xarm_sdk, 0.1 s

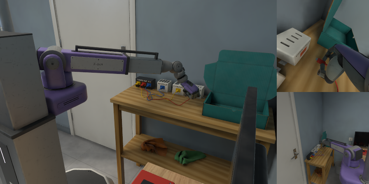R 589 -524 26, 21 8 -97, 0 -100 -8, 0, tips 17 35 104, 19 60 105, 7 33 75, -8 29 69, -17 31 61. Base. Camera -532 -838 531, 79 49 -38, 53 -85 -1
arm.set_servo_cartesian([589.1, -523.9, 26.1, -175.0, -12.0, -1.1])
arm.set_gripper_position(0)
arm.move_thumb(17.3, 35.1, 104.0)
arm.move_index(18.9, 60.0, 104.5)
arm.move_middle(6.9, 32.6, 75.2)
arm.move_ring(-7.8, 29.4, 68.6)
arm.move_little(-16.9, 30.7, 60.8)
base.move(0.0, 0.0, 0.0)

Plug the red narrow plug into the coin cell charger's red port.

arm.set_servo_cartesian([600.6, -524.9, 26.2, -175.5, -11.9, -0.5])
arm.set_gripper_position(2)
arm.move_thumb(16.9, 36.3, 102.9)
arm.move_index(19.1, 56.5, 103.2)
arm.move_middle(6.9, 32.7, 75.5)
arm.move_ring(-8.1, 29.3, 67.5)
arm.move_little(-16.1, 30.9, 61.9)
